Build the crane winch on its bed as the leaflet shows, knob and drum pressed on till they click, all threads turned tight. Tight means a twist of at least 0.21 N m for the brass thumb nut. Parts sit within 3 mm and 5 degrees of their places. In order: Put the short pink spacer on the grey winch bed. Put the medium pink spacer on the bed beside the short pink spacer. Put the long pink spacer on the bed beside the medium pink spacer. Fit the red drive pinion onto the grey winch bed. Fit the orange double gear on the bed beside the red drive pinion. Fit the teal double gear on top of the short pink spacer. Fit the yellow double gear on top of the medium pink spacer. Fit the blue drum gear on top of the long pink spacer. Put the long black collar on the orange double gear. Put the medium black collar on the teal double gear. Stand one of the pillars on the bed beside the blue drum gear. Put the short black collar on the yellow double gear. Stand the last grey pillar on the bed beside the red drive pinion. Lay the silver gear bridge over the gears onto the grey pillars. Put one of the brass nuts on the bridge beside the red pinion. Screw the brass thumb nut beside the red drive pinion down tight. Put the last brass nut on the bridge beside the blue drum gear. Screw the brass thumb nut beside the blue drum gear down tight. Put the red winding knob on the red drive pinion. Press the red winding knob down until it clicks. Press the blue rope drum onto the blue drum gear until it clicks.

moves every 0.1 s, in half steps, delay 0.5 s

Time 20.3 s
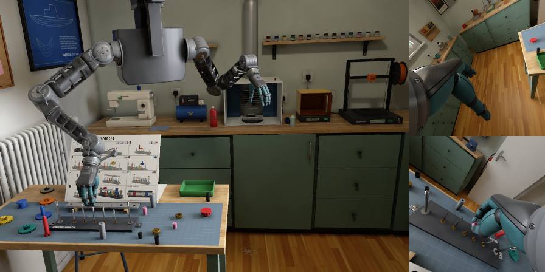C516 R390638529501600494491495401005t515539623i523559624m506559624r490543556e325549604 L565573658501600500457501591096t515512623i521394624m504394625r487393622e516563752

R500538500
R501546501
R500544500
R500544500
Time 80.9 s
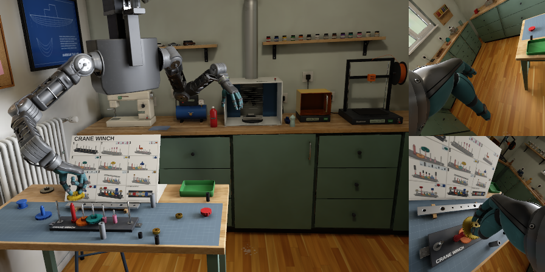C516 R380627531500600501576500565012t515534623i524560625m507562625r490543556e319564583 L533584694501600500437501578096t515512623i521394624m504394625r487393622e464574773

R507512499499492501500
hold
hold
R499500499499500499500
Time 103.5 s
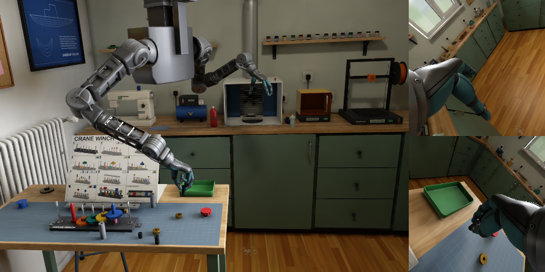C516 R467639558500600500594500533005t515538623i524558625m505558625r490542556e371546575 L578573724501600500419501558096t515512623i521394624m504394625r487393622e490563782

R400486466500486500500e474498540
R398486468500486500500e480520553
R398486468500488503500e487536557
R398488468500488503500e495532545
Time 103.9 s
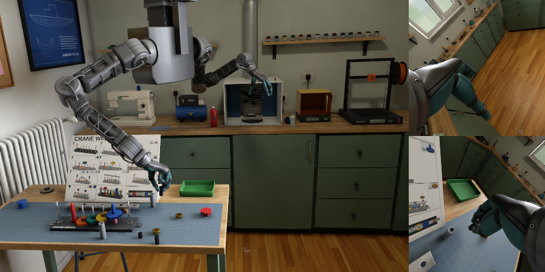C516 R445636551500600500591500542005t515538623i524558625m505558625r490542556e362538580 L578573724501600500419501558096t515512623i521394624m504394625r487393622e490563782

R398488468501486501500e501526528
R398486468501486501500e501510510
R400486466500486503500e503506500
R397486466500486503500e506504495
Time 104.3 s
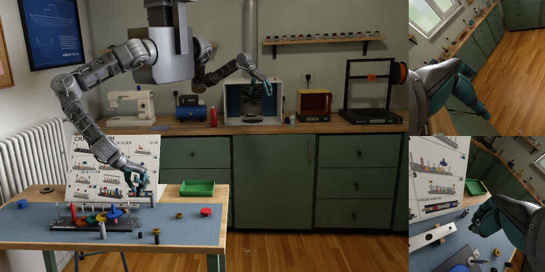C516 R423633544501600500586499551005t515538623i524558625m505558625r490542556e358541590 L578573724501600500419501558096t515512623i521394624m504394625r487393622e490563782

R405490469500488503500
R419496473500488503500t502513495i498491497r500501499
R440504478500488503500
R467516487501488501500
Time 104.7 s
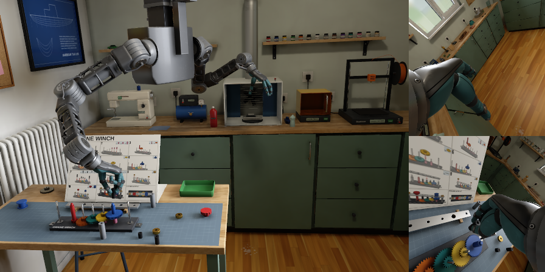C516 R399629536501600500580499560005t515538623i524558625m505558625r490542556e358544594 L578573724501600500419501558096t515512623i521394624m504394625r487393622e490563782

R488518495500492500500
R499510499499496501500
hold
R500500500
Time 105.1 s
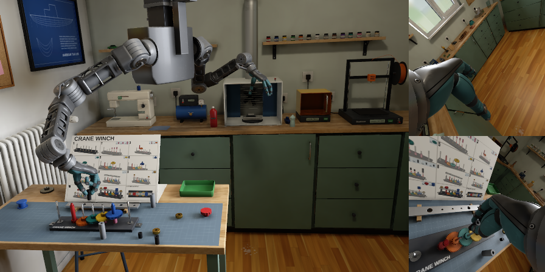C516 R381628530500600500574500567005t515538623i524558625m505557625r490543556e359543590 L578573724501600500419501558096t515512623i521394624m504394625r487393622e490563782

hold
R497502497503500497500
R495504494510500493500
R496506493510500493500
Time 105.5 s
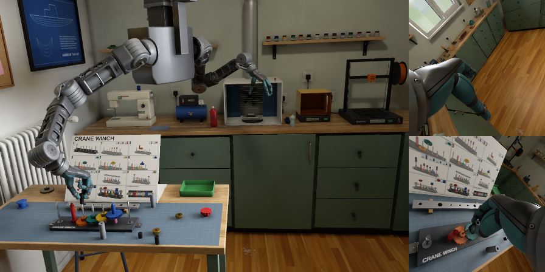C516 R379631530500600500571500570005t515538623i524558625m505557625r490543555e361544588 L578573724501600500419501558096t515512623i521394624m504394625r487393622e490563782

R497510494504500496500
R499514501
R500514503
R500510500
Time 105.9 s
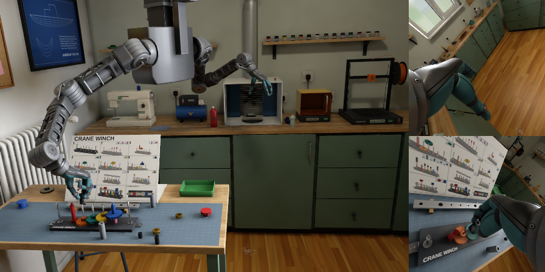C516 R379631529501600502571498570005t515538623i524558625m505557625r490543555e362544586 L578573724501600500419501558096t515512623i521394624m504394625r487393622e490563782

hold
Ri498490496m501493497
hold
hold
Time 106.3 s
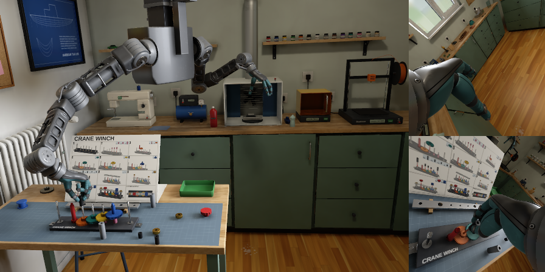C516 R379634529504600505571493570005t515538623i524558625m505557625r490543555e365546584 L578573724501600500419501558096t515512623i521394624m504394625r487393622e490563782

R499518501
R499536501
R499544501
R497540500
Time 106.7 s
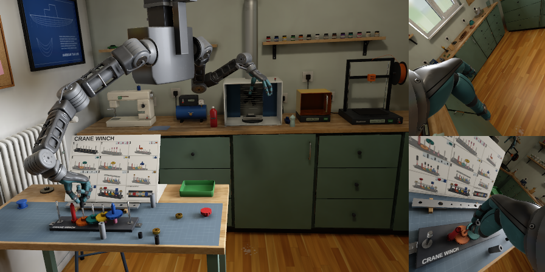C516 R379634529504600505571493570005t515538623i524558625m506557625r490543555e365546583 L578573724501600500419501558096t515512623i521394624m504394625r487393622e490563782

R497530500
R497520500
R497510500
hold
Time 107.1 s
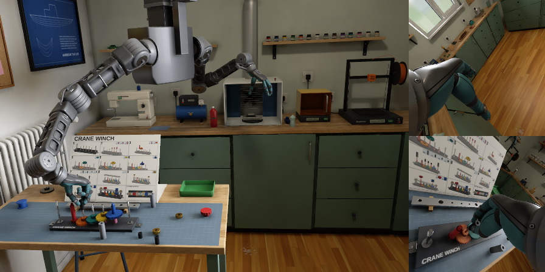C516 R379640529504600505571493570005t515537623i524557625m507558625r490543555e369549581 L579573724501600500419501558096t515512623i521394624m504394625r487393622e490563782

hold
hold
R497498500t501507498i498495498m500497499
R497496500t501500500i500499500m500499500
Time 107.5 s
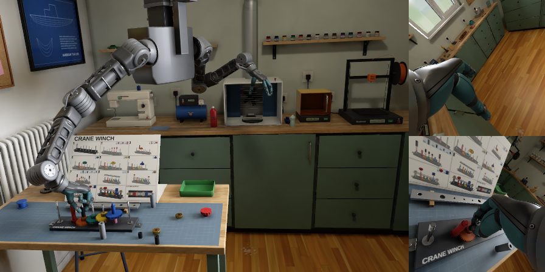C516 R379645529504600505571493570005t515538623i524557625m507558625r490543555e372552580 L579573724501600500419501558096t515512623i521394624m504394625r487393622e490563782

R499494499t500498500i500502500m500502500
R499490499500502500500t500496500i500504500m500504500
R500472500500510500500t500490500i500510500m500510500r500499502
R503452500500518500500t500490501i500511500m500511500r500499505
R513436494499524501500i500507500m499507500r500499505e453468534
R531430486499530501500i500502500m499502500r500499505e460470533
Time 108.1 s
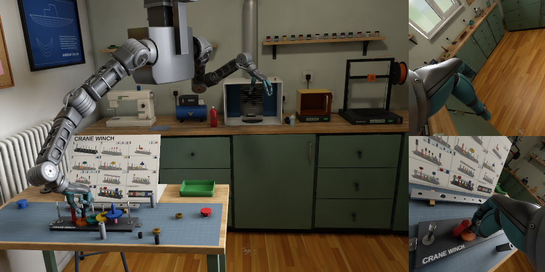C516 R379645529504600505571493570007t515536624i524558625m507559625r490543555e372552580 L579573724501600500419501558096t515512623i521394624m504394625r487393622e490563782

R562454474500532500500t500498500r500499505e485492516
R587486462500534500500m500499500r500499504e508512500
R602504455499534501500r500499503e520522490
R600506453499532501500e525522486
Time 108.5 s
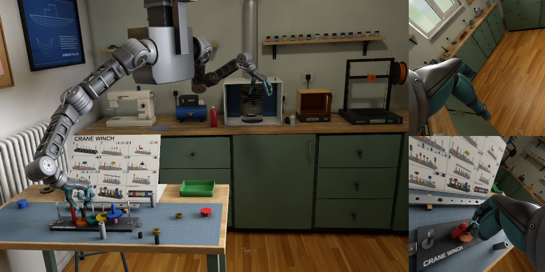C516 R380635528504600504579494561029t515526624i524570625m507570625r490542560e364547585 L578573724501600500419501558096t515512623i521394624m504394625r487393622e490563782

R599508454497532500500e527522482
R599510454497532500500
R597518456499532501500
R594526456499532501500
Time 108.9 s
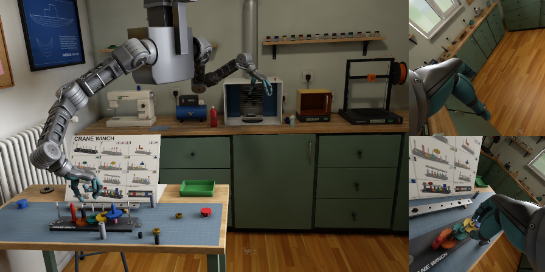C516 R394630522504600503590495543030t515525624i524570625m506570625r490541565e364548586 L578573724501600500419501558096t515512623i521394624m504394625r487393622e490563782

R594532456499534501500
R593536457499534501500
R593538457499532501500
R590540460497532503500
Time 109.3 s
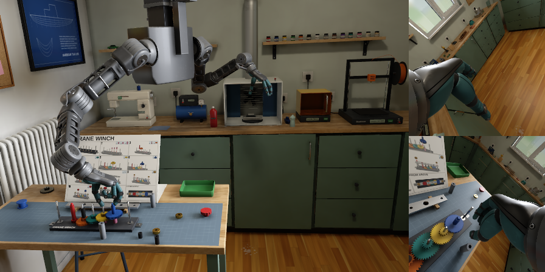C516 R418632511503600502598497517030t515524624i524570625m506569625r490540566e371553582 L578573724501600500419501558096t515512623i521394624m504394625r487393622e490563782

R580536463497534503500
R567532470499532501500
R545526478499528501500
R526520487499522501500
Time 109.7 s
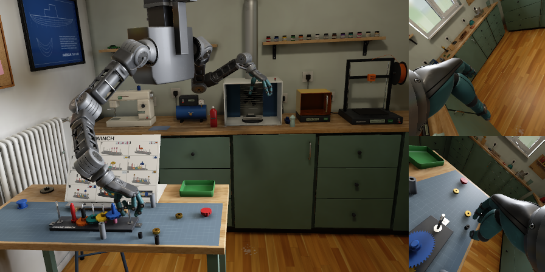C516 R438640502502600501600498493030t515524624i524570625m506569625r490540566e383559576 L578573724501600500419501558096t515512623i521394624m504394625r487393622e490563782

R510514496499512501500
hold
hold
hold
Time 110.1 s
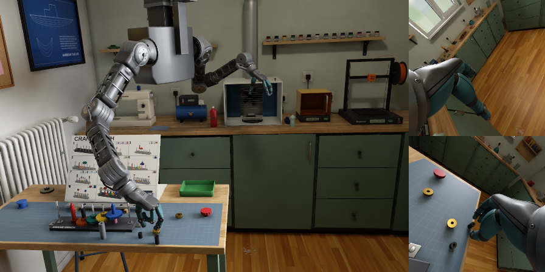C516 R452646496501600501596500472030t515524624i524570625m506569625r490540566e393564574 L578573724501600500419501558096t515512623i521394624m504394625r487393622e490563782

hold
hold
hold
hold
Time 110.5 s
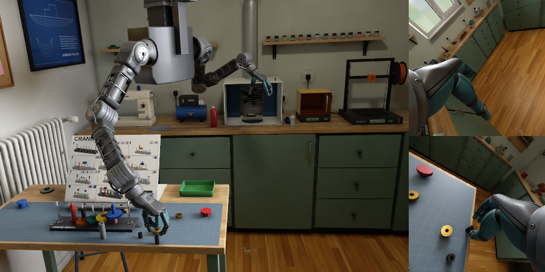C516 R454648495500600500594500465030t515524624i524570625m506569625r490540566e395565574 L578573724501600500419501558096t515512623i521394624m504394625r487393622e490563782

R499516501
R497530500
R499528501
R500516500
R499514499
R500516500
hold
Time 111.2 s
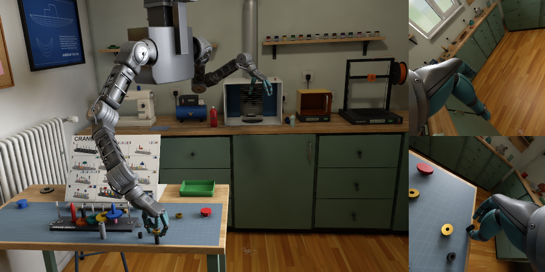C516 R454651495500600500594500465030t515524624i524570625m506569625r490540566e397566574 L578573724501600500419501558096t515512623i521394624m504394625r487393622e490563782

R500504500
hold
hold
hold
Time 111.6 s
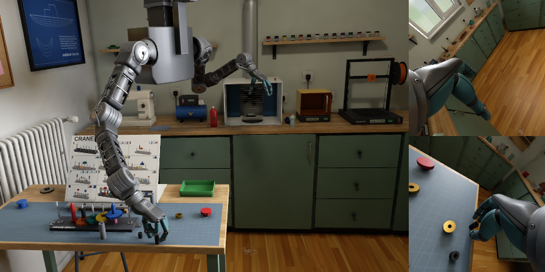C516 R454655495500600500594500465030t515524624i524570625m506569625r490540566e399567574 L578573724501600500419501558096t515512623i521394624m504394625r487393622e490563782

hold
hold
R500498497
hold
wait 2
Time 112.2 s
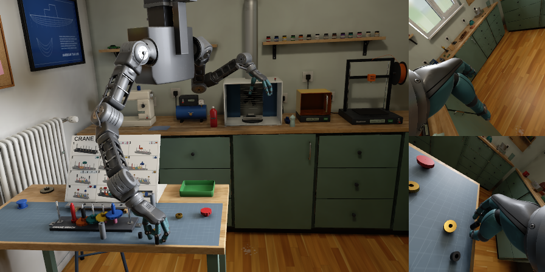C516 R454655495500600500594500465030t515524624i524570625m506569625r490540566e400567574 L578573724501600500419501558096t515512623i521394624m504394625r487393622e490563782

Rt500506500i499495500m500494500
Rt500512500i499489500m500488500
Ri500489500
Rt500504499i500498500m500498499
Rt500502500i500497500m500498500
Rt501504499i499497499m500497499
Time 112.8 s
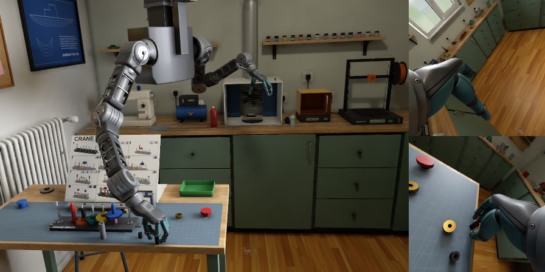C516 R454655494500600500594500465024t515527624i524567625m506566625r490540566e400567574 L578573724501600500419501558096t515512623i521394624m504394625r487393622e490563782

Rt501511497i499494498m500493498r500500497
Rt502516494i499493497m499492496
Rr500500497
R500490500i499492498r500500497
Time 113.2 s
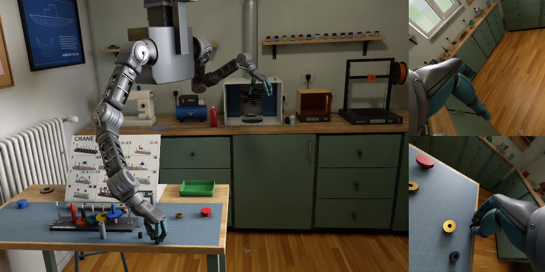C516 R454655494500600500594500465010t515535624i524560625m506559625r490540566e400567574 L578573724501600500419501558096t515512623i521394624m504394625r487393622e490563782

R499480501t501513495m500493497
R493470504500490500500t500513495r500500497
R487464509500480500500i498492497r500501497
R469458517500470500500e459476496
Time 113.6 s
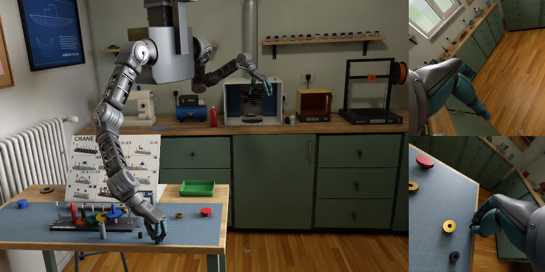C516 R454655494500600500594500465005t516538623i524558625m505557624r490540562e400567574 L578573724501600500419501558096t515512623i521394624m504394625r487393622e490563782

R449460527501464499500e449472500
R434462535501462499500r500501498
R430464539503462500500
R427464541501462501500
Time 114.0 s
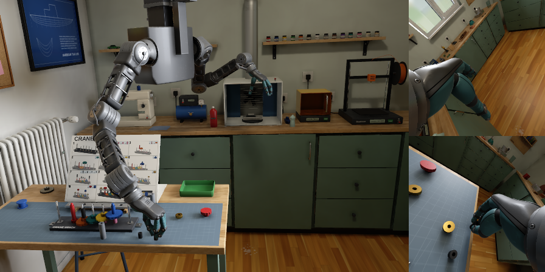C516 R452648496500600500597500475005t515537623i524558625m506557624r490541558e395565574 L579573724501600500419501558096t515512623i521394624m504394625r487393622e490563782

R426466540500462500500
R424468538501462499500
R426472540503462500500
R426474540501462501500
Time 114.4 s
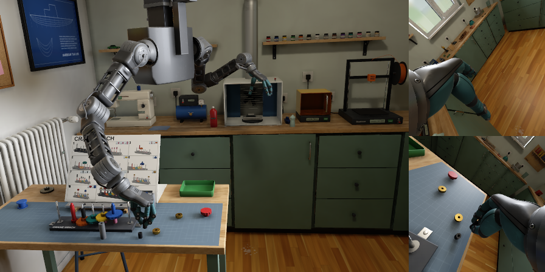C516 R439641502500600500600500499005t515537623i524558625m506557624r490542557e384559575 L578573724501600500419501558096t515512623i521394624m504394625r487393622e490563782

R423478542501462501500
R423482542503462500500
R421488541503464500500e471472513
R421492541501464501500e472472511
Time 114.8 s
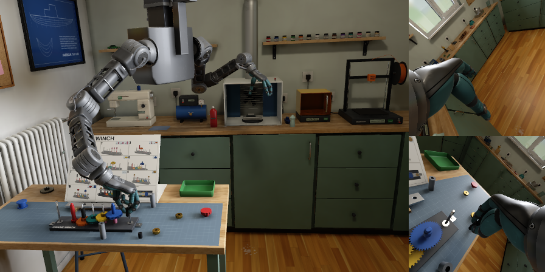C516 R423634511500600500596500527005t515537623i524558625m506557624r490542556e374553578 L578573724501600500419501558096t515512623i521394624m504394625r487393622e490563782

R421498541501462501500e477476513
R431502537501462501500e484482509
R443506529501464501500e490484501
R465512518500468500500
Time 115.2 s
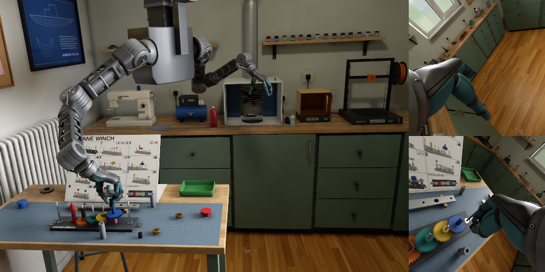C516 R404629521500600500584500555005t515537623i524558625m506557624r490542556e367547582 L578573724501600500419501558096t515512623i521394624m504394625r487393622e490563782

R484518509500474500500
R496512501501486501500
hold
R500500500
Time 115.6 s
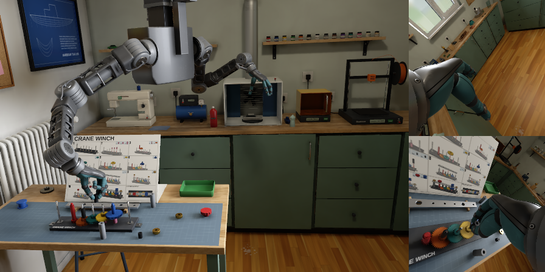C516 R391630528500600500565500576005t515537623i524558625m506557624r490542556e363543584 L578573724501600500419501558096t515512623i521394624m504394625r487393622e490563782

R501500501500500500500
R500502500
R497504497506500497500
R496506496513500496500
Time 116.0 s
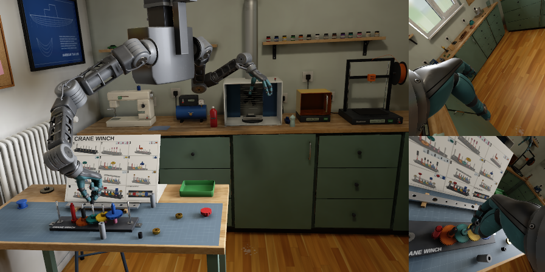C516 R389632528500600500558500581005t515537623i524558625m506557624r490542556e364543582 L578573724501600500419501558096t515512623i521394624m504394625r487393622e490563782

R499510496t499513495r500501499
R499514499
R500514503
R500512503
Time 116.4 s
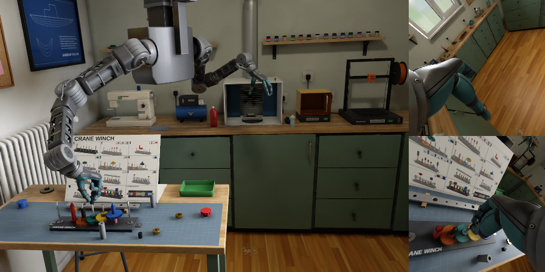C516 R389633528500600502558498581005t515537623i524558625m506557624r490542556e365543581 L578573724501600500419501558096t515512623i521394624m504394625r487393622e490563782

R500506500
hold
hold
R499526499
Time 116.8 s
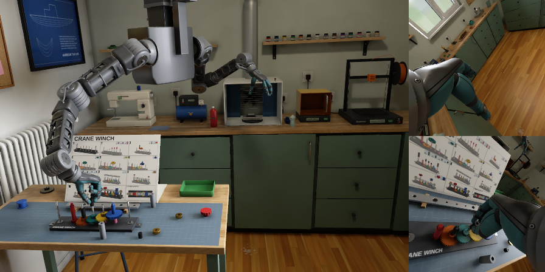C516 R389635528501600506558494581005t514537623i524557625m506557625r490543555e368545578 L578573724501600500419501558096t515512623i521394624m504394625r487393622e490563782

R499550499
R500544500
R500524500t502513495m500493497
hold
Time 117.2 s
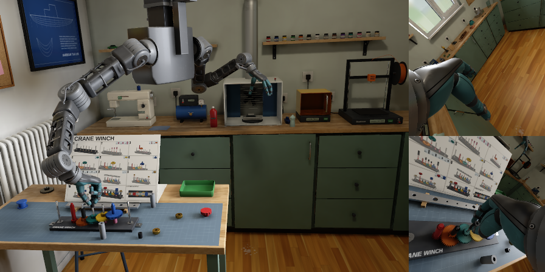C516 R389636528501600506558494581005t514537623i524557625m506557625r490543555e368546578 L578573724501600500419501558096t515512623i521394624m504394625r487393622e490563782

R500504500
hold
hold
R499498501t501510497i499494498m500495498
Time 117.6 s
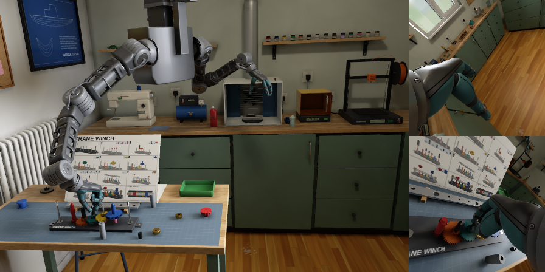C516 R389644528502600506558494581005t514537623i524557625m506557625r490543555e373550576 L578573724501600500419501558096t515512623i521394624m504394625r487393622e490563782

R500496500t500503499i500498499m500498499
R500494500t500499500i500501500m500501500
R500490500t500497500i500503500m500503500
R500474500t500496500i500505500m500505500
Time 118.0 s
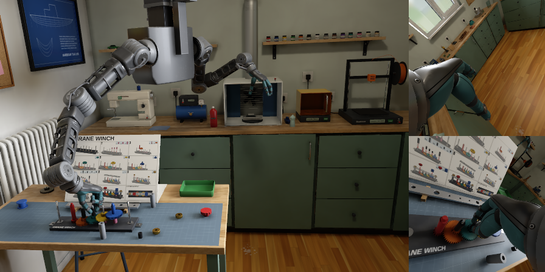C516 R389645528501600506558494581005t514537623i524557625m506557625r490543555e374551576 L578573724501600500419501558096t515512623i521394624m504394625r487393622e490563782

R503456503t500486500i501514500m500515500r500498504
R518442511499500499500t501488500i500512500m500513500r500497506
R537442523497500500500t501492500m500508500r500498508e456464526
R562464539t500497500
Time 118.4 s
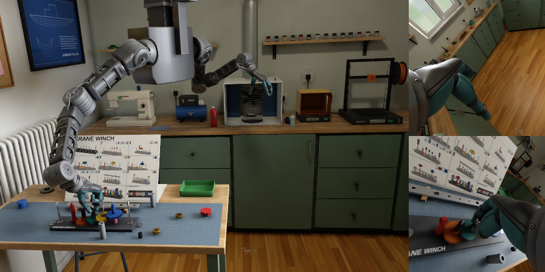C516 R389643528501600506558494581010t514534623i524560625m506559625r490543555e373550577 L578573724501600500419501558096t515512623i521394624m504394625r487393622e490563782

R581490551t500499501r500500504
R592508557499500499500t500499501
R589516557497500500500
R588518556r500500501e502514511
